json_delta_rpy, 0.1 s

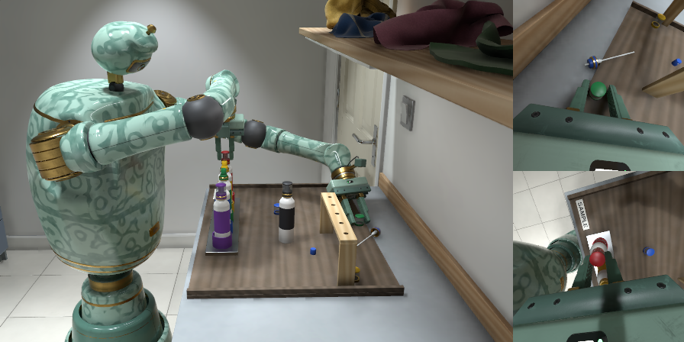R 309 171 173, -5 20 -98, 97 26 0, 24. L 701 137 24, 38 -66 -65, -86 -50 0, 34. Base. Camera 715 -1080 570, -23 92 -32, 97 24 0

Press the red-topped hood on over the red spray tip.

{"right": {"position": {"x": 0.2, "y": 0.5, "z": -3.2}, "grip": 0.00}}
